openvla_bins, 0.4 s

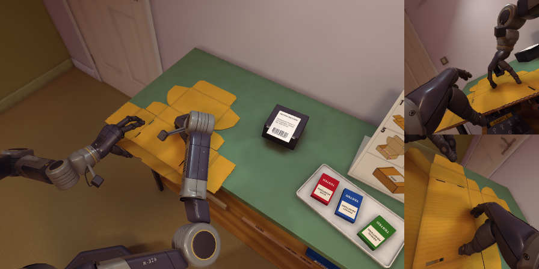R -63 15 943, -1 60 80, -37 -75 55, 85, tips 15 -4 124, 24 97 125, 6 95 125, -10 40 66, -21 39 60. L -220 13 874, 57 0 82, -33 92 23, 96, tips 15 15 122, 23 -106 124, 6 -107 125, -10 -40 66, -21 -39 60. Base. Camera 1598, -3 -60 -80

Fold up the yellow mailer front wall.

128 128 128 128 128 128 232 128 128 128 128 128 128 128 130 128 128 128 128 128 128 128 153 93 141 90 120 141 238 128 126 128 128 128 128 128 128 128 128 128 128 128 128 128 128 128 128
